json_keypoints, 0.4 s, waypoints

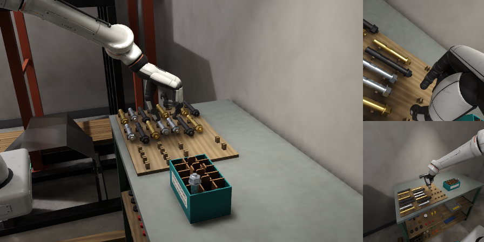R 643 15 120, -1 -6 -100, 98 -20 0, 22, tips 22 36 176, 21 97 178, 9 62 105, -14 57 94, -30 55 84. Base. Camera 284 -982 553, 35 85 -40, 92 -39 -3
{"arm": {"points": [644.1, 22.4, 239.3, 622.3, 18.9, 119.5, 663.8, 10.6, 119.7], "thumb": [21.6, 35.8, 176.4], "index": [21.4, 97.1, 177.9], "middle": [9.1, 61.8, 104.9], "ring": [-14.1, 56.7, 94.0], "little": [-30.0, 55.4, 84.4]}, "base": [0.0, 0.0, 0.000]}

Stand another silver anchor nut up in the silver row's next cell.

{"arm": {"points": [661.1, 113.9, 203.5, 641.2, 114.8, 83.3, 683.3, 110.9, 83.7], "thumb": [21.5, 35.9, 176.4], "index": [21.2, 96.4, 177.8], "middle": [9.0, 62.0, 104.5], "ring": [-14.1, 56.8, 94.0], "little": [-29.6, 55.3, 84.4]}, "base": [-0.1, 0.2, 0.000]}
